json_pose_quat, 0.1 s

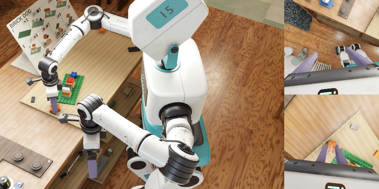R 522 -145 28, 0 0 -100, 16 -99 0, 31. L 337 283 268, 0 0 -100, 0 -100 0, 128. Base. Camera 300 973 1338, -10 -67 -74, -99 8 7
{"right": {"position": [0.522, -0.145, 0.028], "rotation": [0.001, 0.997, 0.081, 0.002], "gripper": 0.031}, "left": {"position": [0.337, 0.283, 0.268], "rotation": [0.000, 1.000, 0.000, 0.000], "gripper": 0.128}, "base": [0.000, 0.000, 0.000]}

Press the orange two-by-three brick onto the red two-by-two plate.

{"right": {"gripper": 0.020}}
